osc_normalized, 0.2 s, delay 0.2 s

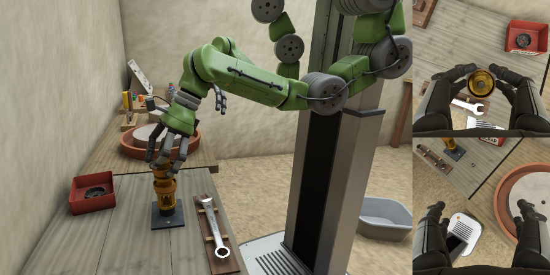R 329 -192 185, 45 35 -82, 50 -86 -9, 126, tips 18 -74 147, 18 74 147, -18 74 147, -18 -74 147. L 572 125 150, 49 5 -87, 9 -100 0, 21, tips 18 21 144, 18 -16 143, -18 -34 146, -18 34 147. Base. Camera 670 680 425, -35 -87 -36, -93 37 -1

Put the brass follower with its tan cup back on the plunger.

[0.000, 0.000, 0.000, 0.000, 0.000, 0.000, -1.00, 0.000, 0.000, 0.000, 0.000, 0.000, 0.000, 0.000, 0.000, 0.000, 0.000, 0.000, 0.000, -0.002, 0.000, -0.003, 0.000, 0.000, 0.000, -0.01, 0.000, 0.020, 0.003, 0.000, -0.026, 0.002, 0.000, -0.034, 0.003, 0.000, 0.035, 0.003, 0.000, 0.000, 0.000]
